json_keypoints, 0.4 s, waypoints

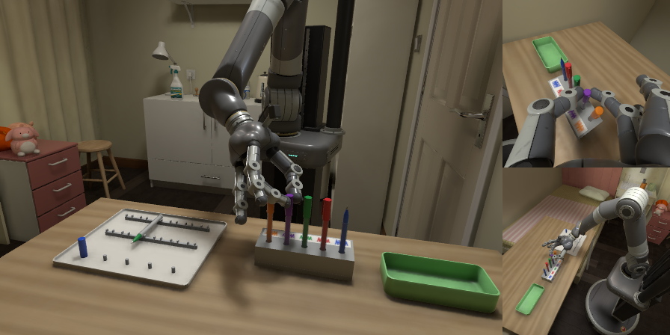R 564 223 151, 33 74 -58, 93 -37 6, 8, tips 0 -16 175, 30 95 175, 0 16 178, -30 104 173. Camera 1128 422 406, -85 -42 -32, -45 89 2
{"arm": {"points": [523.9, 134.1, 220.5, 550.6, 228.6, 150.0, 576.8, 218.1, 151.6], "thumb": [0.0, -15.8, 175.4], "index": [30.3, 95.2, 175.4], "middle": [0.0, 15.8, 177.6], "ring": [-30.3, 104.5, 172.5]}}

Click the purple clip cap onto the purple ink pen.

{"arm": {"points": [524.0, 134.4, 223.8, 546.3, 230.3, 152.8, 581.0, 216.5, 154.9], "thumb": [0.0, -21.1, 175.6], "index": [30.3, 94.9, 175.5], "middle": [0.0, 19.7, 177.8], "ring": [-30.3, 103.5, 173.5]}}
